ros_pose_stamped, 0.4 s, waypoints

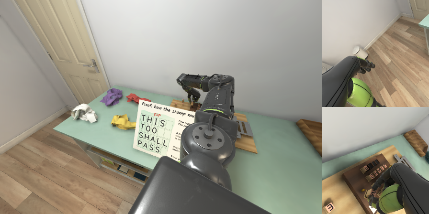R 181 -778 102, 0 0 -100, -85 -53 0, 3, tips 15 34 124, 16 60 125, 7 44 66, -9 40 58, -21 40 53. L 524 267 375, 0 0 -100, -100 0 0, 96, tips 15 12 123, 21 -106 124, 4 -106 125, -13 -107 122, -28 -104 102. Base. Head -60 40. Camera 64 -76 615, 38 -66 -65, -87 -50 0
right_pose: {position: {x: 0.1809, y: -0.7781, z: 0.1025}, orientation: {x: -0.875, y: 0.484, z: 0.000, w: 0.002}}
right_gripper: {position: 0.0032}
right_thumb: {thumb_x: 0.0152, thumb_y: 0.0339, thumb_z: 0.1237}
right_index: {index_x: 0.0156, index_y: 0.0601, index_z: 0.1250}
right_middle: {middle_x: 0.0066, middle_y: 0.0440, middle_z: 0.0656}
right_ring: {ring_x: -0.0095, ring_y: 0.0403, ring_z: 0.0581}
right_little: {little_x: -0.0212, little_y: 0.0402, little_z: 0.0527}
left_pose: {position: {x: 0.5244, y: 0.2671, z: 0.3745}, orientation: {x: 0.707, y: -0.707, z: 0.000, w: 0.001}}
left_gripper: {position: 0.0960}
left_thumb: {thumb_x: 0.0151, thumb_y: 0.0120, thumb_z: 0.1231}
left_index: {index_x: 0.0211, index_y: -0.1057, index_z: 0.1242}
left_middle: {middle_x: 0.0040, middle_y: -0.1062, middle_z: 0.1253}
left_ring: {ring_x: -0.0125, ring_y: -0.1069, ring_z: 0.1215}
left_little: {little_x: -0.0281, little_y: -0.1044, little_z: 0.1022}
base: {forward: 0.0000, left: 0.0000, turn_left: 0.000}
head: {pan: -1.052, tilt: 0.701}

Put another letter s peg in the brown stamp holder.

right_pose: {position: {x: 0.1386, y: -0.8083, z: 0.1031}, orientation: {x: -0.958, y: 0.288, z: 0.000, w: -0.001}}
right_gripper: {position: 0.0000}
right_thumb: {thumb_x: 0.0163, thumb_y: 0.0446, thumb_z: 0.1204}
right_index: {index_x: 0.0173, index_y: 0.0502, index_z: 0.1217}
right_middle: {middle_x: 0.0066, middle_y: 0.0445, middle_z: 0.0630}
right_ring: {ring_x: -0.0103, ring_y: 0.0419, ring_z: 0.0561}
right_little: {little_x: -0.0211, little_y: 0.0409, little_z: 0.0511}
left_pose: {position: {x: 0.5248, y: 0.2673, z: 0.3743}, orientation: {x: 0.707, y: -0.707, z: -0.001, w: 0.001}}
base: {forward: 0.0001, left: 0.0000, turn_left: 0.000}
head: {pan: -1.050, tilt: 0.700}
